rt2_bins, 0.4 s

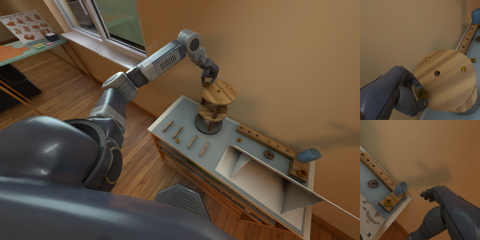R 392 -572 300, 0 0 -100, 100 0 0, 96, tips 15 -12 123, 21 106 124, 4 106 125, -13 107 122, -28 104 102. L 624 96 326, 0 0 -100, -74 68 0, 12, tips 15 -28 124, 15 -64 126, 7 -45 63, -10 -43 56, -22 -42 51. Base. Head 23 55. Camera 100 27 724, 53 23 -82, 39 -92 0

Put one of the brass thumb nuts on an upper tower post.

0 128 128 128 128 128 128 0 128 128 128 128 128 128 128 128 128 128 128 128 128 128 128 128 128 128 128 128 128 206 128 131 128 128 125 128 128 128 131 128 128 130 128 128 130 128 128 128 128 128
